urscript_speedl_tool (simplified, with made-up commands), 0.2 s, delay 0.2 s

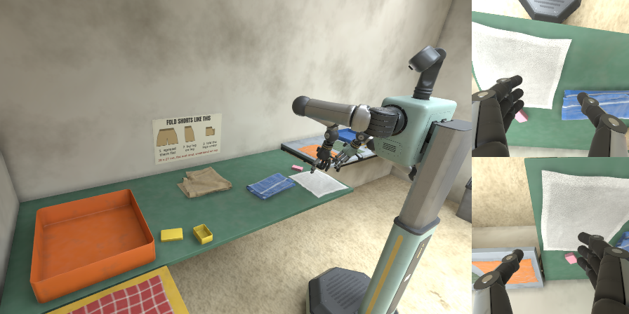R 736 676 1497, -22 93 31, -81 0 -58, 89, tips 0 -54 145, 23 53 147, 0 53 147, -23 53 147. L 550 677 1378, -9 99 12, -82 -1 -57, 89, tips 0 54 145, 23 -53 147, 0 -52 147, -23 -52 147. Base. Camera 830, 3 42 91, 100 -7 0

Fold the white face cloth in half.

right: speedl(in_tool([0.000, 0.002, 0.000, 0.00, 0.00, 0.00]), a=5)
right: rq_move(73)
right: set_thumb([0.000, 0.000, 0.000])
right: set_index([0.000, 0.000, 0.000])
right: set_middle([0.000, 0.000, 0.000])
right: set_ring([0.000, 0.000, 0.000])
left: speedl(in_tool([0.000, 0.002, 0.000, 0.00, 0.00, 0.00]), a=5)
left: rq_move(74)
left: set_thumb([0.000, 0.000, 0.000])
left: set_index([0.000, 0.000, 0.000])
left: set_middle([0.000, 0.000, 0.000])
left: set_ring([0.000, 0.000, 0.000])
set_base([-0.018, -0.085, 0.00])
